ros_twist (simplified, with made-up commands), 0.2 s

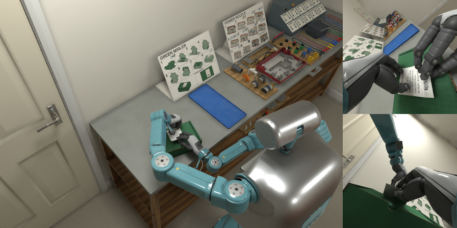R 529 134 105, 87 23 -43, 47 -13 87, 0, tips 16 40 124, 22 53 126, 3 52 125. L 601 113 89, 0 0 -100, -28 96 0, 34, tips 15 -22 124, 21 -70 125, 4 -72 125. Base. Camera -138 692 1336, 51 -39 -76, -60 -80 0

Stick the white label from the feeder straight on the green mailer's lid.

right_twist: {linear: {x: 0.010, y: -0.002, z: 0.000}, angular: {x: 0.03, y: 0.09, z: 0.00}}
right_gripper: {position: 0.010}
right_thumb: {thumb_x: -0.003, thumb_y: -0.047, thumb_z: 0.006}
right_index: {index_x: 0.001, index_y: 0.055, index_z: 0.007}
right_middle: {middle_x: -0.001, middle_y: 0.043, middle_z: 0.000}
left_twist: {linear: {x: 0.000, y: 0.000, z: 0.000}, angular: {x: 0.00, y: 0.00, z: 0.00}}
left_gripper: {position: 0.036}
left_thumb: {thumb_x: 0.000, thumb_y: 0.000, thumb_z: 0.000}
left_index: {index_x: 0.000, index_y: 0.000, index_z: 0.000}
left_middle: {middle_x: 0.000, middle_y: 0.000, middle_z: 0.000}
cmd_vel: {linear: {x: 0.000, y: 0.000}, angular: {z: 0.00}}
